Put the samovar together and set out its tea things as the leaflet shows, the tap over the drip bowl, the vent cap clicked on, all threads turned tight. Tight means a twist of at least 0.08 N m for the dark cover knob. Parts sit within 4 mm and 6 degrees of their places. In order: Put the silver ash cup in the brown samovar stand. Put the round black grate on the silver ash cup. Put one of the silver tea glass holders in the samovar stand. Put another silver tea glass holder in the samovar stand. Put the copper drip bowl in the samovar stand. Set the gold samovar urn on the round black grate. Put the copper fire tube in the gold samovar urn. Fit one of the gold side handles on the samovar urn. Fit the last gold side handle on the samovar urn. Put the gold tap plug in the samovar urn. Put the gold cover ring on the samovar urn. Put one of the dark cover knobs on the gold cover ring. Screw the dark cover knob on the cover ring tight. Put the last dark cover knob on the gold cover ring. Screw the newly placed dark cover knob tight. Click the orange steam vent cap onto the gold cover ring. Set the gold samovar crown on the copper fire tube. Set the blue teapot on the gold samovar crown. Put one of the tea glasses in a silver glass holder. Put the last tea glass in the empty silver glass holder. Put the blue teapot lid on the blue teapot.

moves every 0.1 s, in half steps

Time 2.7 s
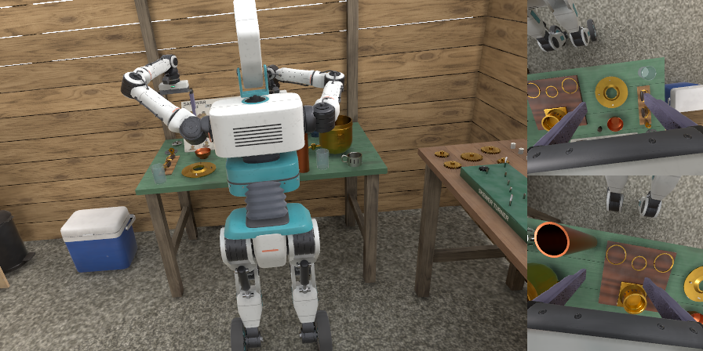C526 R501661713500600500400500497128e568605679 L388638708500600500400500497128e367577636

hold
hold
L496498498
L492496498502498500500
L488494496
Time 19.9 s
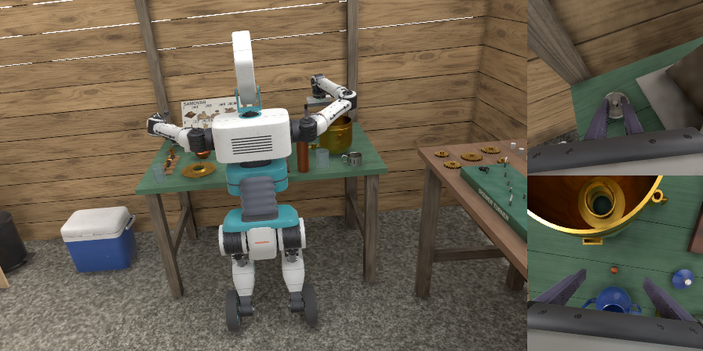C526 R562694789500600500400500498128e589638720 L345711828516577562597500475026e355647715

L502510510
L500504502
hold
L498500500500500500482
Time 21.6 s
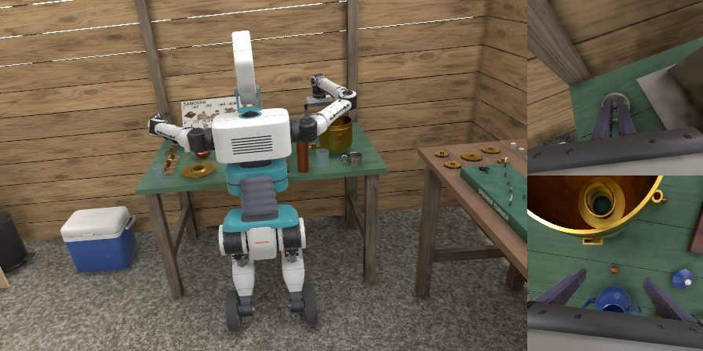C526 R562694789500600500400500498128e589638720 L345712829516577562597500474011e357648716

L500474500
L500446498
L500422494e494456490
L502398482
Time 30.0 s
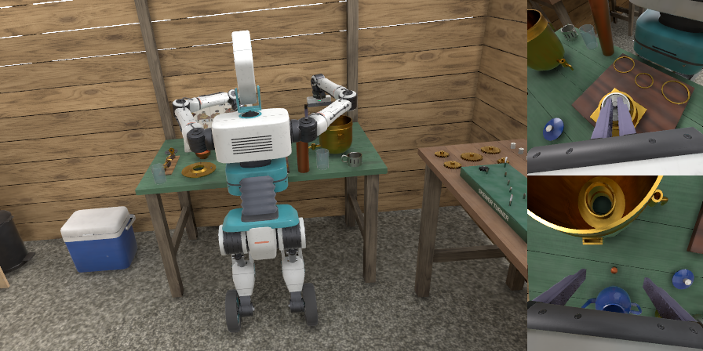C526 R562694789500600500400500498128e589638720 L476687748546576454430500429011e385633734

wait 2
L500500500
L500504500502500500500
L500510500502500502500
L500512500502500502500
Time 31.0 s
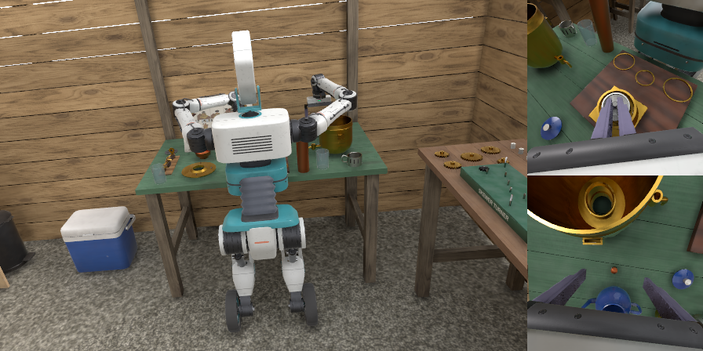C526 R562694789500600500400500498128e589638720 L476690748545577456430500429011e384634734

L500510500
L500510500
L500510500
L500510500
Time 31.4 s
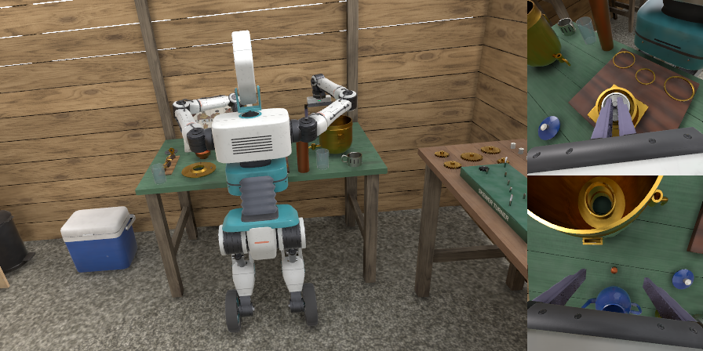C526 R562694789500600500400500498128e589638720 L476692748545578456430500429011e384635734

L500510500
L500510500
L500510500
L500510500
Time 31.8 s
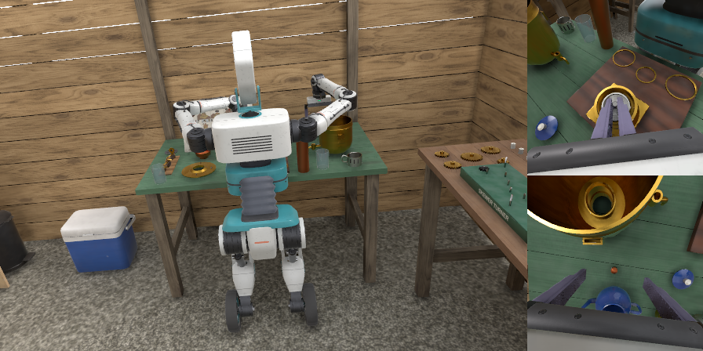C526 R562694789500600500400500498128e589638720 L476695748545578456430500429011e384636734

L500510500
L498510500
L498510500
L500510500
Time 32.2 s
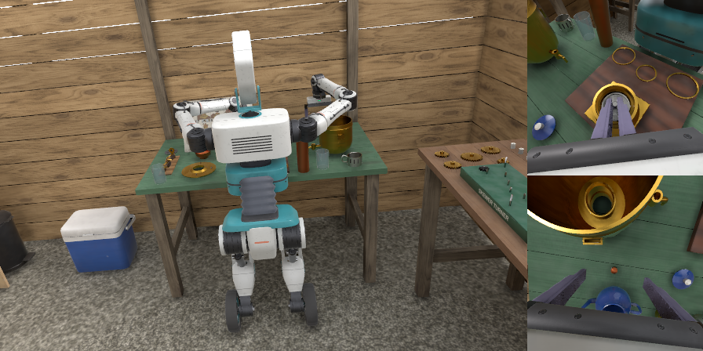C526 R562694789500600500400500498128e589638720 L476697748545578456430500429011e384637735

L500510500
L500508500
L500508500
hold
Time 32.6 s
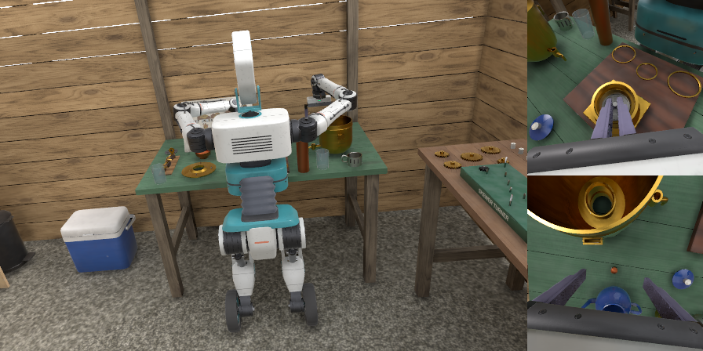C526 R562694789500600500400500498128e589638720 L476699748545577456430500429011e384638735

hold
L500504500500500500511
Le504490500
hold
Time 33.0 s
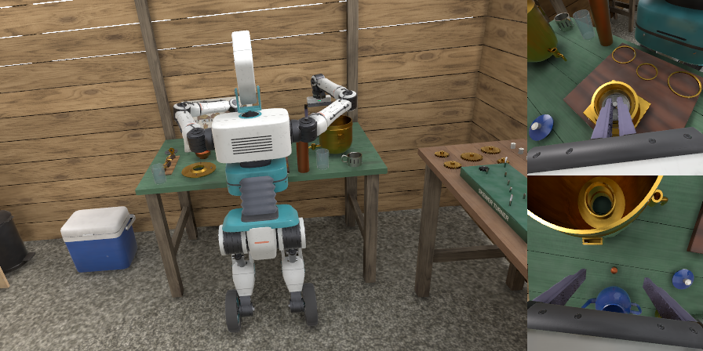C526 R562694789500600500400500498128e589638720 L476699748546577455430500429011e384638735

hold
hold
hold
hold
hold
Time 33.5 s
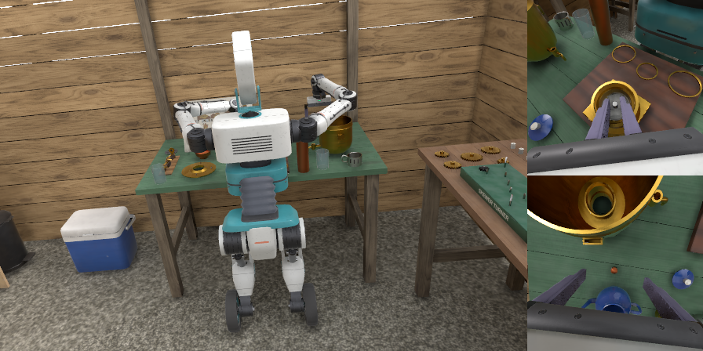C526 R562694789500600500400500498128e589638720 L476700748545577455430500429022e384637735

L494488506
L486474516
L470452528
L454434540
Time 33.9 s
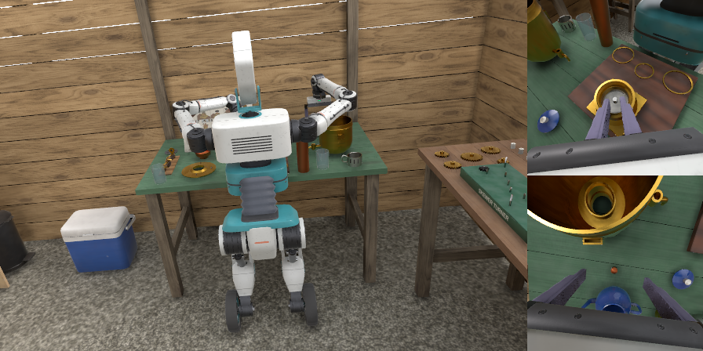C526 R562694789500600500400500498128e589638720 L471692752545577456430500429022e383636734

L429430549
L405440551500500500505
L386462547504502502500e466488480
L376484543510506502507e462490476
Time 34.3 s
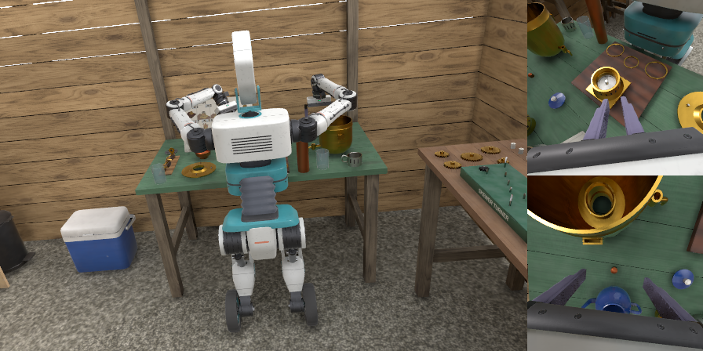C526 R562694789500600500400500498128e589638720 L449681763545578457429502429029e378632730

L372502541520510504500e456494472
L368514541528516506500e456498472
L368522541534520510500e456498468
L368526543538522512500e456498466
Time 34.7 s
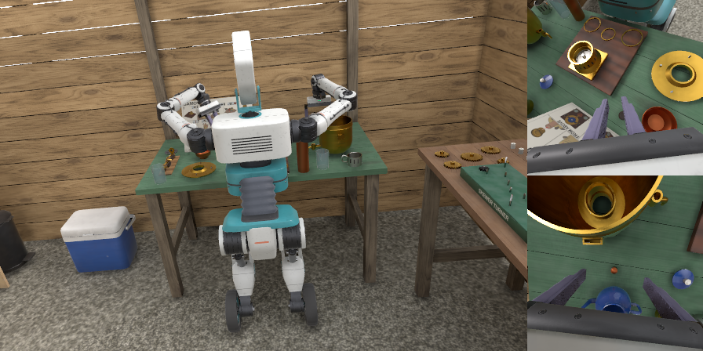C526 R562694789500600500400500498128e589638720 L424683770538587468422511438029e368632724

L368526543540526514500e456498462
L366526543542530516500
L366526543542530518500
L368524543540530520500
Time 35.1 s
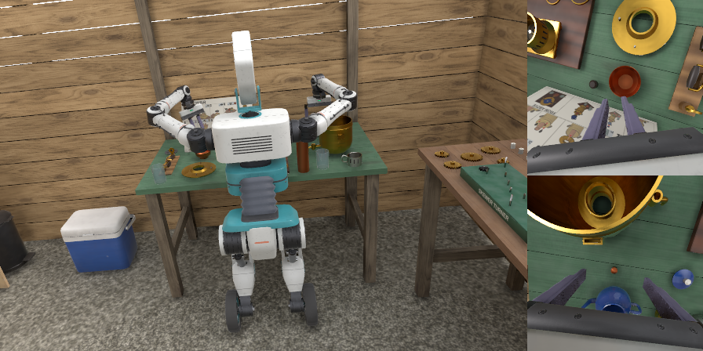C526 R562694789500600500400500498128e589638720 L391690780522597493409518464029e358633715

L368524543538530520500e462510456
L366524541536530522500e464510456
L366522539532528522500e468514456
L370522537530526522500e474516468
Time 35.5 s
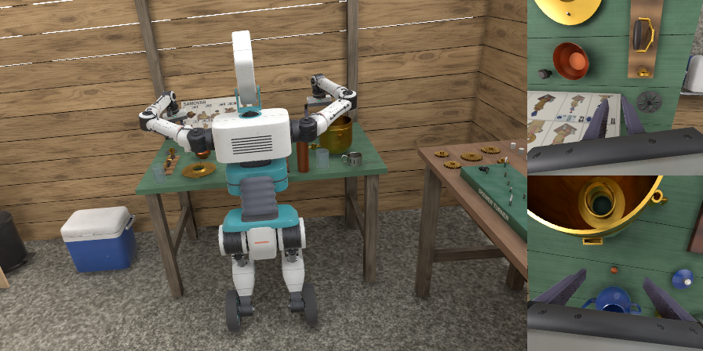C526 R562694789500600500400500498128e589638720 L366694788509599512402511486029e350636705

L382522533524520520500
L400518527518514516500
L428514519512510510500
L456508512506506506500
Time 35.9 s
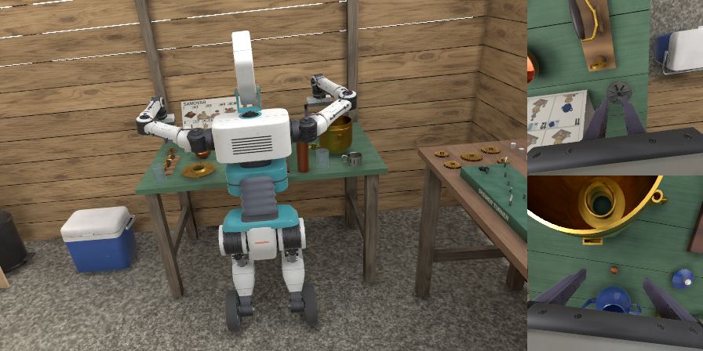C526 R562694789500600500400500498128e589638720 L343698793501597526400501499029e347639701

L480504506
hold
hold
hold
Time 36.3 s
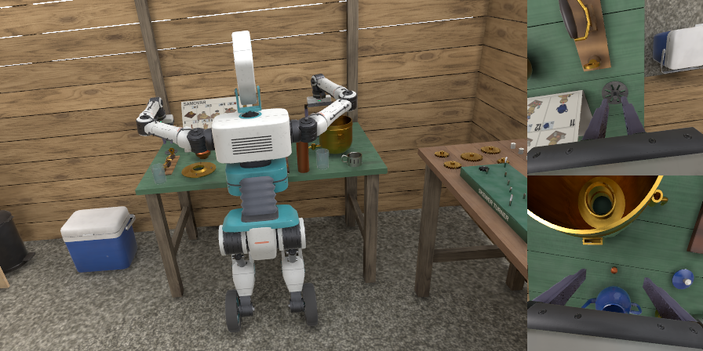C526 R562694789500600500400500498128e589638720 L341698794500597526400500500029e347640702

L500508500
L500516504
L500530508
L500542510
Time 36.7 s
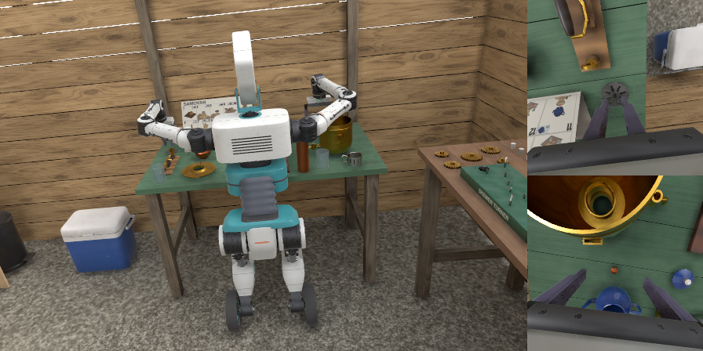C526 R562694789500600500400500498128e589638720 L341702795500597526400500500029e347641703

L500546512
L500544512
L500534510
L500522506e504498508
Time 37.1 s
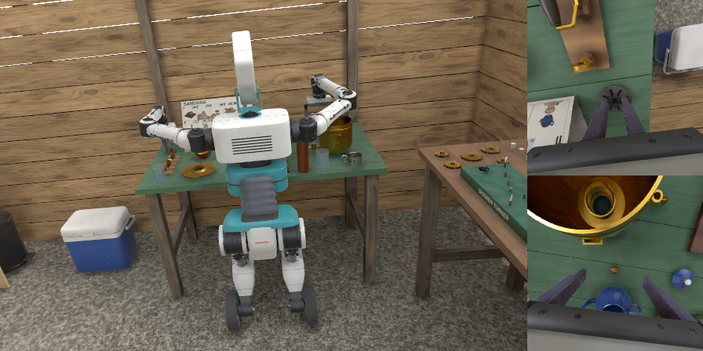C526 R562694789500600500400500498128e589638720 L341711797500597526400500500029e348644705

L500510502e502494504
hold
hold
L500500500500500500479
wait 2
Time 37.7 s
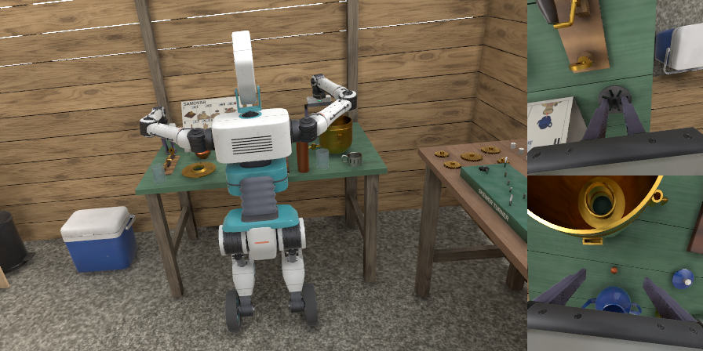C526 R562694789500600500400500498128e589638720 L341713798500597526400500499029e349643705

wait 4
L500500500500500500496
hold
hold
L500488500
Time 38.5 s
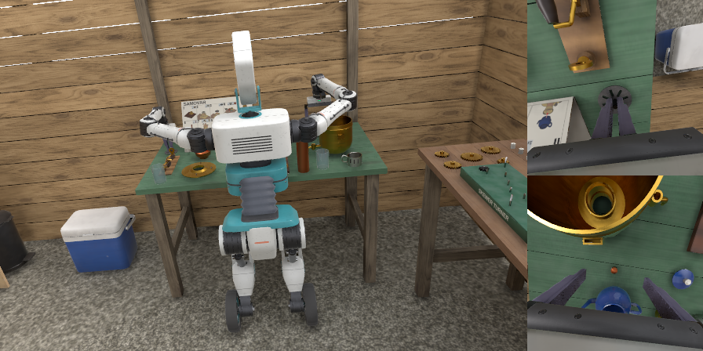C526 R562694789500600500400500498128e589638720 L341713798500597526400500499011e349643705

L502472498
L510448494
L520432486
L544426470500502500500
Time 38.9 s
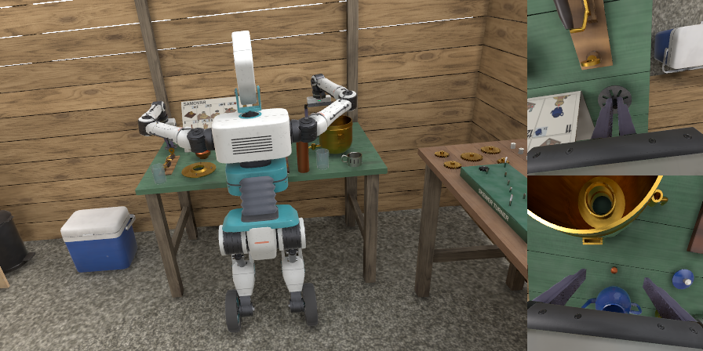C526 R562694789500600500400500498128e589638720 L343703796500597526400500499011e348640703

L568426453500508500500
L585432447500518500500
L595442445498526500500
L603448447498532498500e494484480
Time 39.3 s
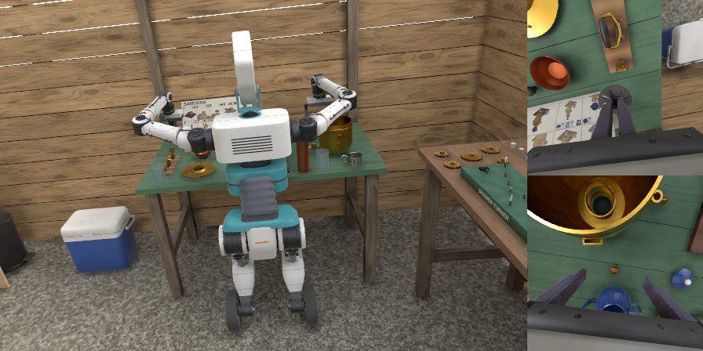C526 R562694789500600500400500498128e589638720 L358690787501596527400499509011e344637695

L609452449498536498500e500478490
L612456453498542498500
L616462455498546500500
L620466457498548500500
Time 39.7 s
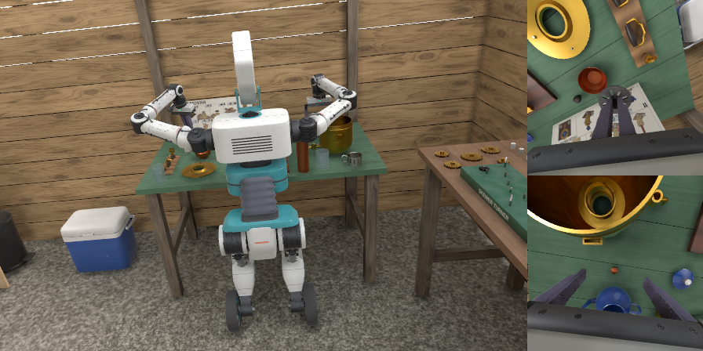C526 R562694789500600500400500498128e589638720 L385678776509597524408499540011e345633695

L620470459498548498500
L622474461500550498500e522476530
L622480463500550498500e528472536
L624486465498550498500e534476544
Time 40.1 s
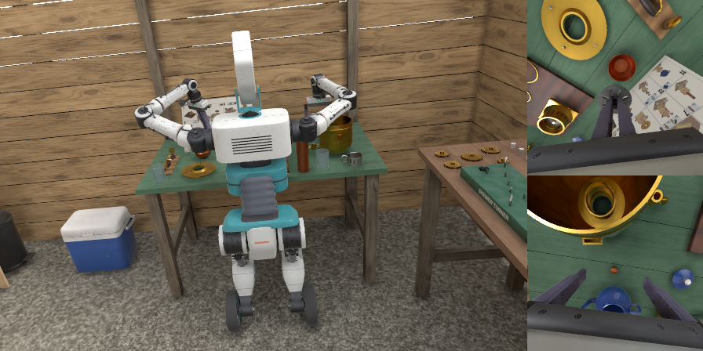C526 R562694789500600500400500498128e589638720 L411673767517597519429499570011e350628702

L624494465498550498500e543478550
L622502467500548500500e549478551
L622508467500546500500e555482555
L620516467500546498500e559488555
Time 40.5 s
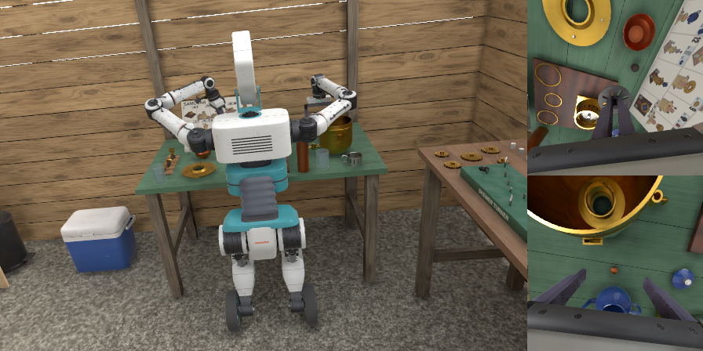C526 R562694789500600500400500498128e589638720 L438673760522597511459499591011e361623714

L618524467500542498500e565494555
L616534467500538498500e569500555
L610542467500534498500e571504551
L594544471500528498500e564508543
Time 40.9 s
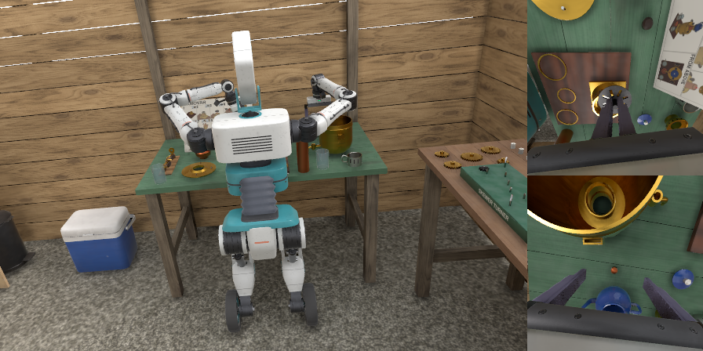C526 R562694789500600500400500498128e589638720 L460679754525597504485500599011e376623726

L574544477500520498500e554512533
L548534483500512498500
L526522490500506500500
L510510496
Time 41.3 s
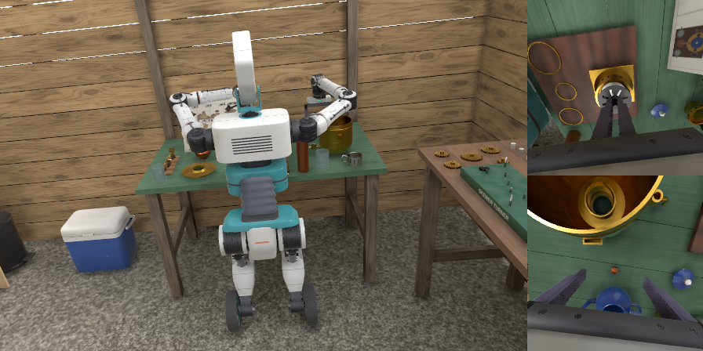C526 R562694789500600500400500498128e589638720 L475688749525597500499500600011e385625731

hold
L500500500500500498500
hold
hold
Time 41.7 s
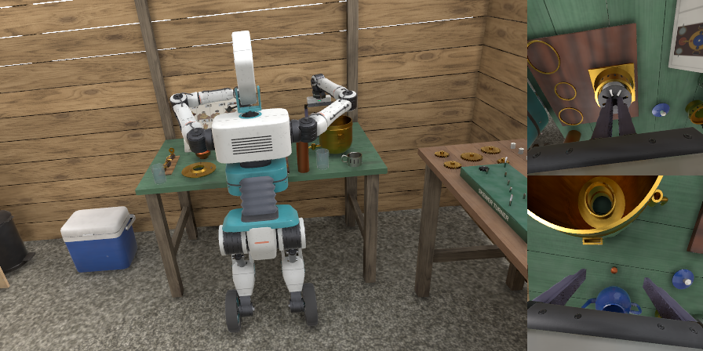C526 R562694789500600500400500498128e589638720 L475688749526597500499500600011e385625731

L498504500500500502500
L498508500500500504500
L498510500
L500508500
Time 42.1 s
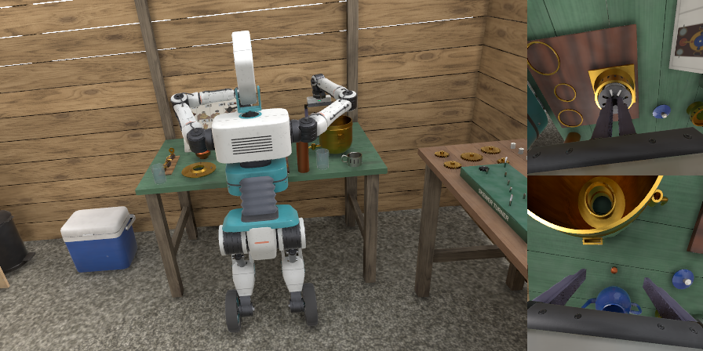C526 R562694789500600500400500498128e589638720 L475690749524597500499500600011e385625732

L500508500
L500510500
L500510500
L500510500
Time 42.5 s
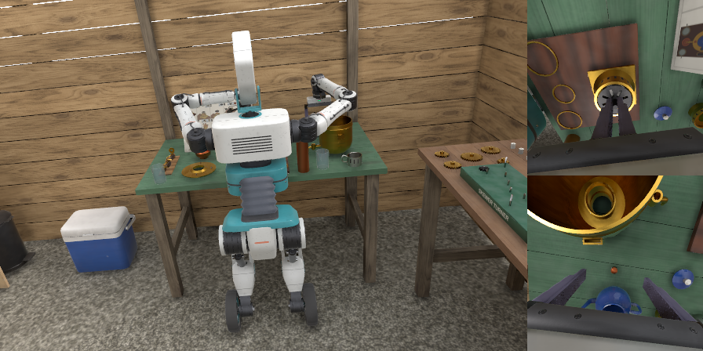C526 R562694789500600500400500498128e589638720 L475692749524597500499500600011e385626732

L500508500
L500508500
L500508500
L500508500
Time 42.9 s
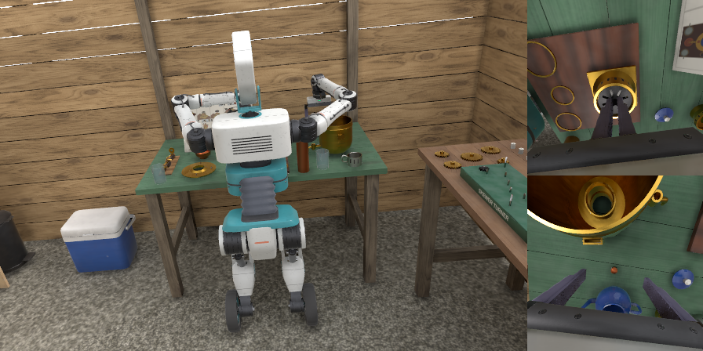C526 R562694789500600500400500498128e589638720 L475694749524597500499500600011e385627733

L500506502
hold
hold
L500500500500500500500
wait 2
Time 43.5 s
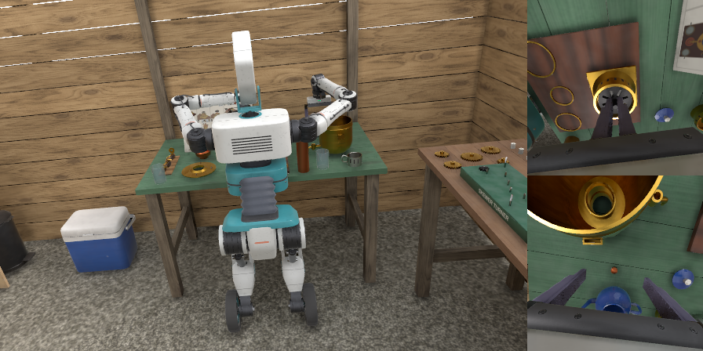C526 R562694789500600500400500498128e589638720 L475694749525597500499500600011e385628733

hold
L500500500500500500513
hold
hold
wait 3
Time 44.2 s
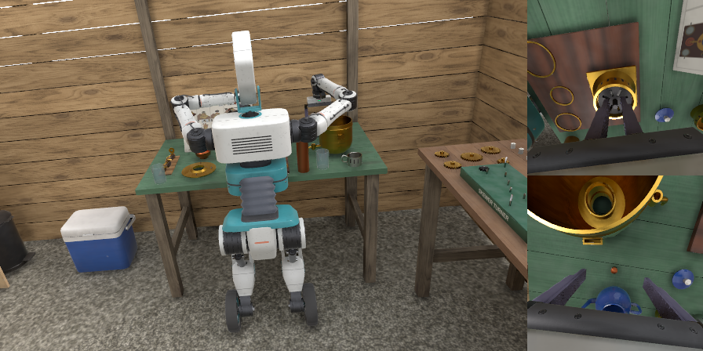C526 R562694789500600500400500498128e589638720 L475694749525597500499500600024e385628733

L496488500500500502500
L492476500
L490464500
L482458502
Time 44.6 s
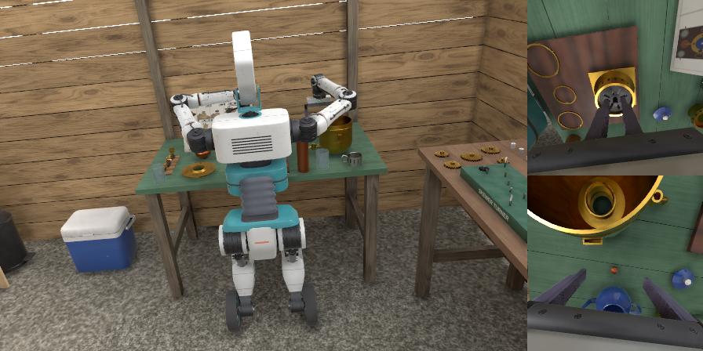C526 R562694789500600500400500498128e589638720 L474690749524597500499500600024e384626732

L464462510
L440472517
L414478525500496502500e440500467
L394480531498492504500e434500459
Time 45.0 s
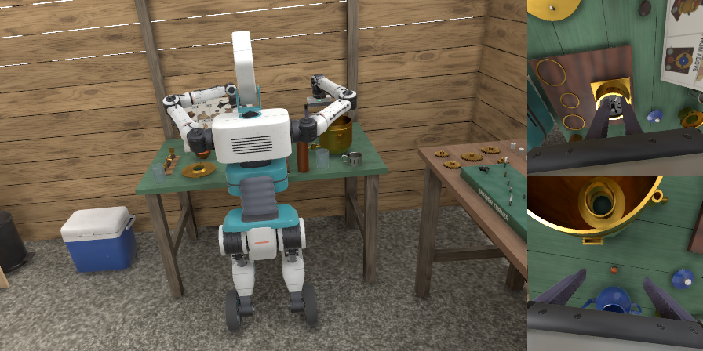C526 R562694789500600500400500498128e589638720 L461683752524597501498500600024e375625726

L382482535496482508500e440504459
L376488537494472514500e450502461
L374492535494466518500e460498464
L372494533494464520500e466498466
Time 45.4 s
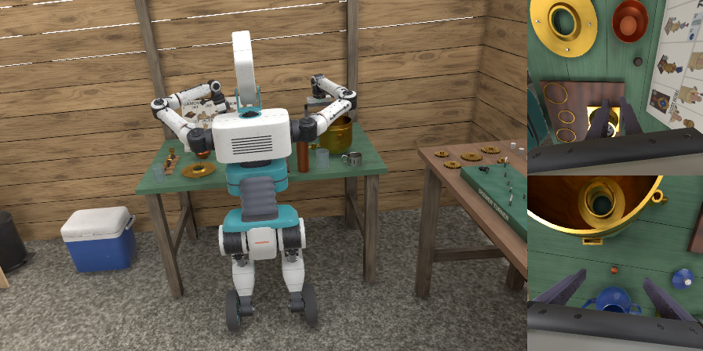C526 R562694789500600500400500498128e589638720 L438680759518598501483502599024e363626717

L372498531496462520500e468500466
L374498527496464518500e470504468
L386498521498472516500e474504472
L406498517500478512500
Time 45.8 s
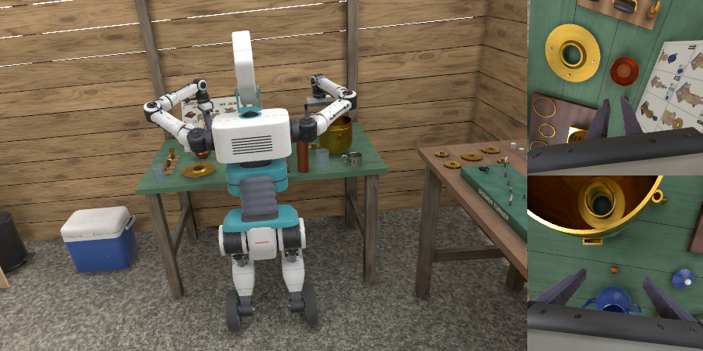C526 R562694789500600500400500498128e589638720 L408679765504600500455502590024e356627710

L434498513500486508500
L460500508
L482500502500498504500
L494500500500498502500
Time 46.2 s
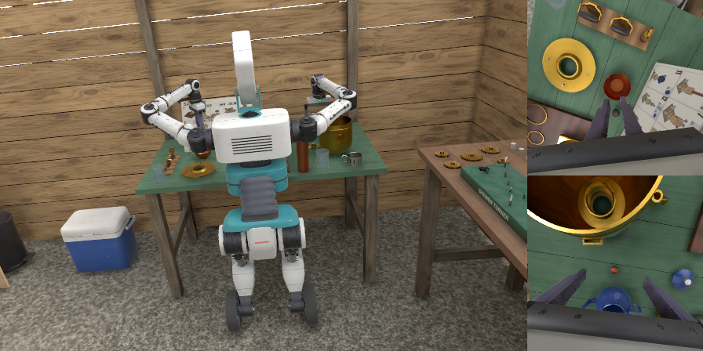C526 R562694789500600500400500498128e589638720 L398679766500600500450500586024e354628708

hold
hold
R500498500 L500498500
R500490500e500490500 L500490500e502486500
R500478500e500478500 L502478500e502474500
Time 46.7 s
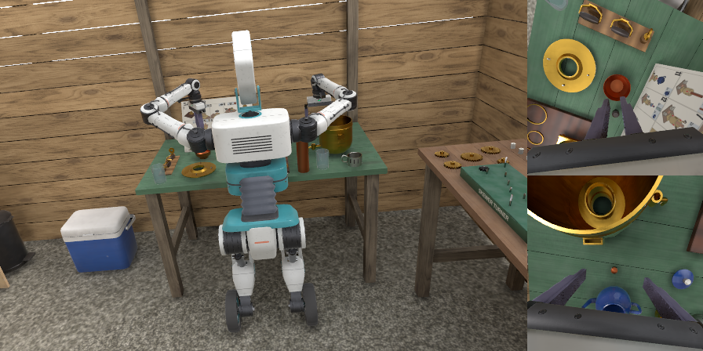C526 R562693789500600500400500498128e589637720 L398678766500600500449500586024e354627708

R500468500e500468500 L502468500e500466500
R500460500e500460500 L500460500e500460500
R500452500e498456500 L500450500e502456500
R500452500e498458500 L500450500e502460502
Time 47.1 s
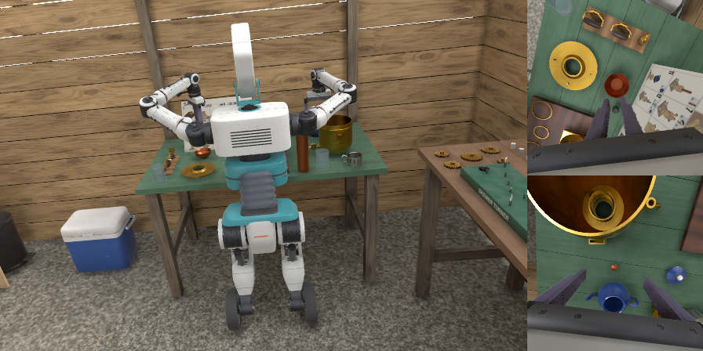C526 R562684789500600500400500498128e589629720 L398669767500600500449500586024e354618708

R500456500e500462500 L500458500e500462502
R500456500e500458500 L500460500e500458500
R500460500e500458500 L500460500e500458500
R500462500e500460500 L500460500e500458500
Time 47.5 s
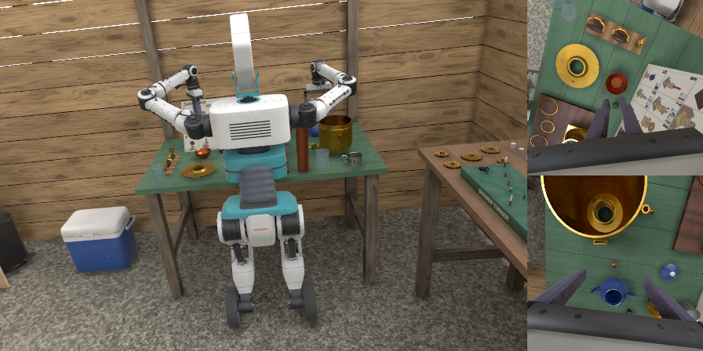C526 R562676789500600500400500498128e589620720 L398661767500600500449500586024e354609708

R500460500e500460500 L500460500e500458500
R500460500e500460500 L500460500e500460500
R500460500e500460500 L500460500e500462500
R500462500e500460500 L500462500e500462500
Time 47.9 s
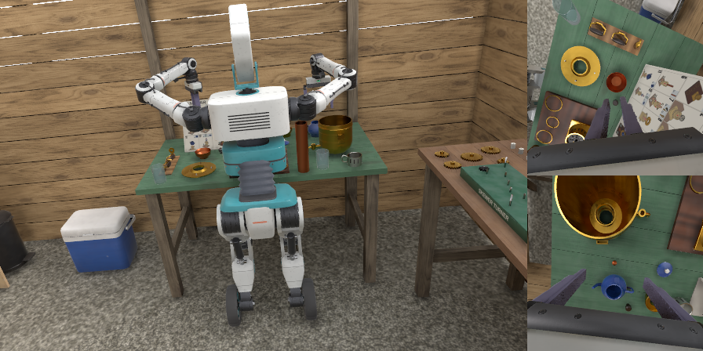C526 R562666789500600500400500498128e589611720 L398651767500600500449500586024e354600708

R500460500e500460500 L500462500e500462500
R500462500e500462500 L500464500e500462500
R500464500e500464500 L500462500e500462500
R500464500e500464500 L500462500e500462500
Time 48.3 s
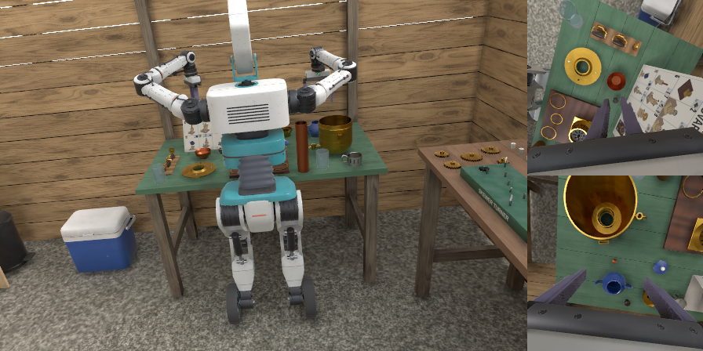C526 R562658789500600500400500498128e589603720 L398644767500600500449500586024e354592708

R500462500e500462500 L500462500e500462500
R500462500e500462500 L500464500e500462500
R500464500e500462500 L500464500e500462500
R500464500e500462500 L500464500e500464500
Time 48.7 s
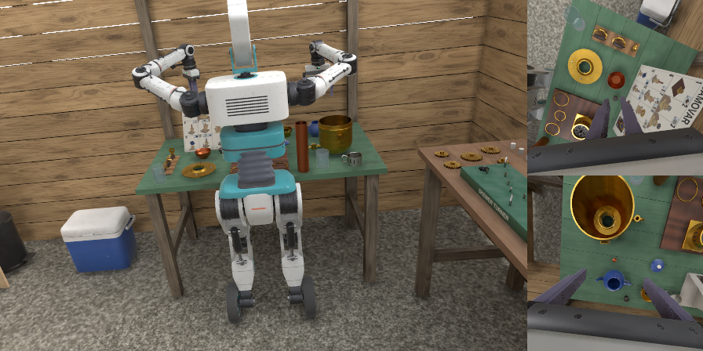C526 R562649789500600500400500498128e589595720 L398634767500600500449500586024e354584708

R500468500e500466500 L500468500e498466500
R500478500e502470500 L500478500e498470500
R500490500 L500490500e498482500
R500498500
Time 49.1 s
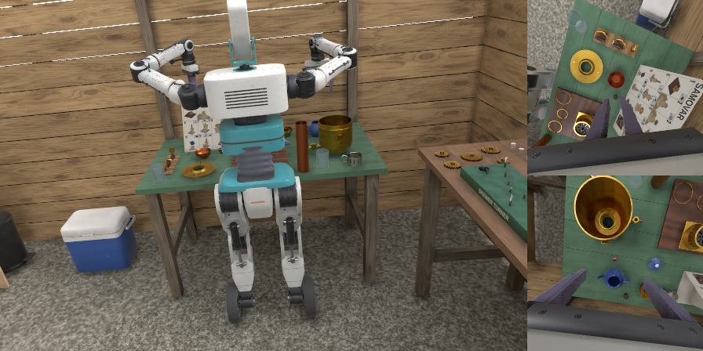C526 R562644789500600500400500498128e589588720 L398629766500600500449500586024e354578708

hold
hold
hold
R506502488500504500500
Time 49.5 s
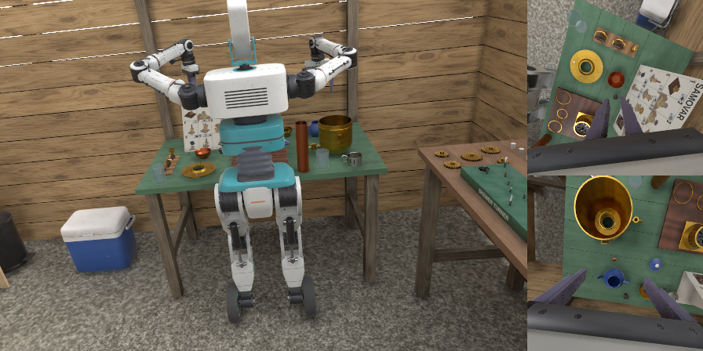C526 R562644789500600500400500499128e589588720 L398629767500600500449500586024e354578708

R512506470500510502490
R523510444502524502500
R533514420502538504476
R541516400502552506500
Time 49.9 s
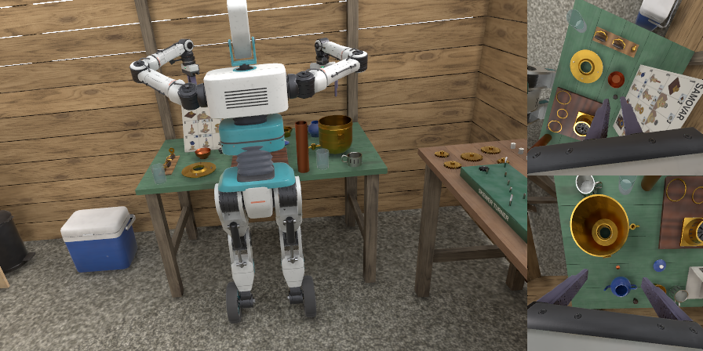C526 R568647775498600502402498520109e599591709 L398629767500600500449500586024e354578708

R547518385502566508474
R549520379500578512500
R549522379500584514500
R549526379498588514500
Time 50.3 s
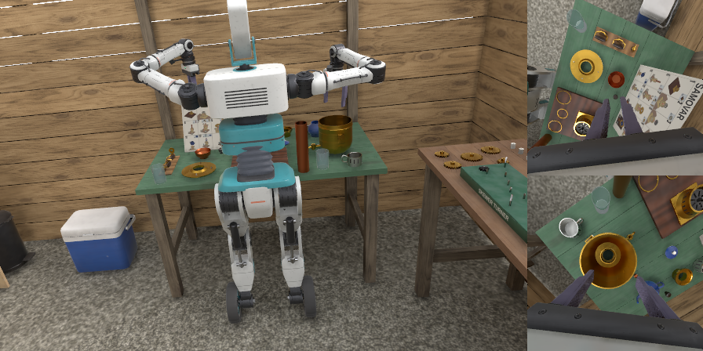C526 R578651753493600506425491565094e611598681 L398629767500600500449500586024e354578708

R547530381496592516500
R547536383494592518500e490536350
R545544386492590518500e474542358
R541558392492586518500
